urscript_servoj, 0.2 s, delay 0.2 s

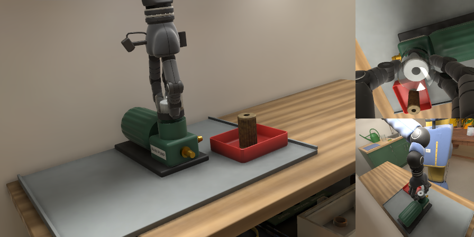R joints 134 4 -126 89 -59 43 -148, 786 80 153, 1 -1 -100, 78 -63 1, 49, tips 0 -36 176, 15 36 178, -15 36 178. Torso joints 463. Base. Camera 284 685 350, 60 -75 -28, -80 -60 -11
servoj([2.3353, 0.0758, -2.2038, 1.5587, -1.0278, 0.7572, -2.5895])
rq_move(173)
set_thumb([0.000, -0.036, 0.176])
set_index([0.015, 0.036, 0.178])
set_middle([-0.015, 0.036, 0.178])
set_torso([0.463])
set_base([0.000, 0.000, 0.0000])

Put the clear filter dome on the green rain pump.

servoj([2.2987, 0.0977, -2.1489, 1.5488, -1.0952, 0.7242, -2.2933])
rq_move(198)
set_thumb([0.000, -0.004, 0.165])
set_index([0.015, 0.010, 0.171])
set_middle([-0.015, 0.011, 0.171])
set_base([0.000, 0.000, -0.0002])
